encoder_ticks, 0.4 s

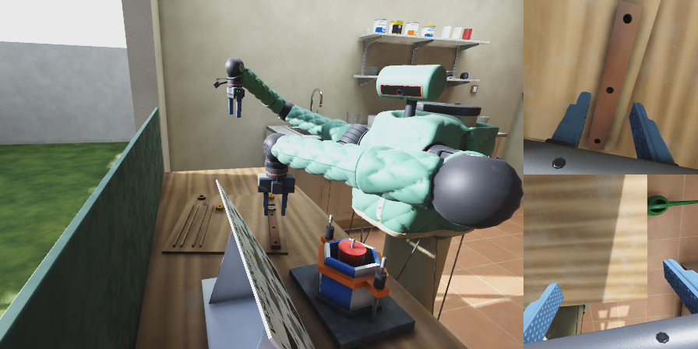R joints 132 80 -101 110 -72 116 -147, 568 -558 1175, 0 0 -100, 0 -100 0, 110. L joints 105 36 -98 120 100 -85 -29, 623 42 940, 0 0 -100, -93 36 0, 44. Torso joints 530. Camera 991 786 1344, -37 -87 -32, -92 38 3
3549,2962,904,3303,1228,3367,381,110,3238,2463,936,3416,3189,1084,1722,44,530

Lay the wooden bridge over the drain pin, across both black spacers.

3548,2962,903,3302,1228,3366,380,110,3210,2463,922,3419,3154,1100,1727,44,530
